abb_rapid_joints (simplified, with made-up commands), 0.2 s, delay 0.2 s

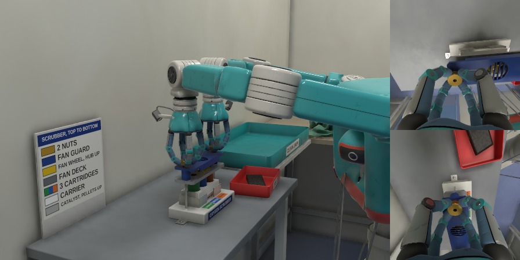R joints 100 36 -72 84 101 -94 -36, 486 -69 956, 0 0 -100, -28 96 0, 19, tips 0 -17 121, 17 0 122, 0 16 122, -15 0 122. L joints 104 32 -79 66 -76 92 -18, 550 84 956, 0 0 -100, 30 -96 0, 19, tips 0 16 122, 17 0 122, 0 -17 123, -16 0 122. Torso joints 344. Base. Camera 446 1161 1251, 7 -98 -20, -100 -7 -1
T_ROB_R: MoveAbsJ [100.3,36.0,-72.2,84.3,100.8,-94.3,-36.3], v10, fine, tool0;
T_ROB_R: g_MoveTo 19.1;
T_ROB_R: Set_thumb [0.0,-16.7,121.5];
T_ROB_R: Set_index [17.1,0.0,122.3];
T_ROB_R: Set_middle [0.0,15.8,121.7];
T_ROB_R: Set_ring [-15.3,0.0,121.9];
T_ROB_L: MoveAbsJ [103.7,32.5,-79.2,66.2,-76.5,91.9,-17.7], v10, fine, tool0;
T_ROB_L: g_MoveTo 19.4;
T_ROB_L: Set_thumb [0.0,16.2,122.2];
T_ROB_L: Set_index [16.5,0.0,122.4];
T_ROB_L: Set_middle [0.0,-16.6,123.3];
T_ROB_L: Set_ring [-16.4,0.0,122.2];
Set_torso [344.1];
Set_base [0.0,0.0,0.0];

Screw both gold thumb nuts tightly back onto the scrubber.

T_ROB_R: MoveAbsJ [100.4,35.9,-72.3,84.1,100.9,-94.3,-34.1], v10, fine, tool0;
T_ROB_R: g_MoveTo 9.2;
T_ROB_R: Set_thumb [0.0,-17.8,121.5];
T_ROB_R: Set_index [18.2,0.0,122.4];
T_ROB_R: Set_middle [0.0,16.9,121.7];
T_ROB_R: Set_ring [-16.4,0.0,122.0];
T_ROB_L: MoveAbsJ [103.7,32.5,-79.0,66.2,-76.6,92.0,-20.7], v10, fine, tool0;
T_ROB_L: g_MoveTo 8.1;
T_ROB_L: Set_thumb [0.0,17.4,122.3];
T_ROB_L: Set_index [17.6,0.0,122.5];
T_ROB_L: Set_middle [0.0,-17.7,123.4];
T_ROB_L: Set_ring [-17.7,0.0,122.4];
Set_base [-0.1,0.0,0.0];
